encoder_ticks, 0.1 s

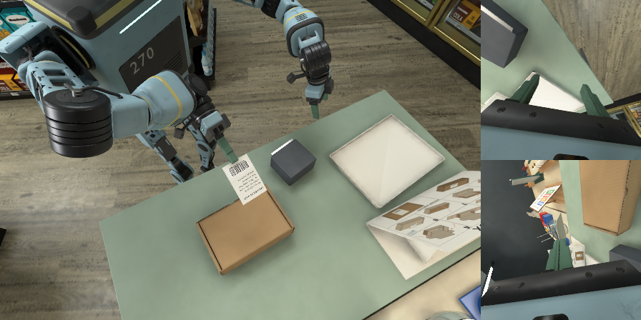R joints 120 19 -127 126 -140 98 47, 474 -151 1078, 83 -32 -45, -41 19 -89, 0. L joints 72 36 -67 85 -124 84 51, 563 240 937, 25 4 -97, -13 99 1, 80. Torso joints 510. Base. Camera 714 -398 1703, -31 36 -88, 83 56 -7
3410,2261,606,3481,454,3157,2586,0,2865,2457,1283,3013,635,3007,2630,80,510,0,0,2048

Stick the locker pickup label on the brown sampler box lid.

3346,2301,550,3433,356,3123,2587,0,2863,2456,1282,3009,635,3005,2628,80,512,0,0,2048
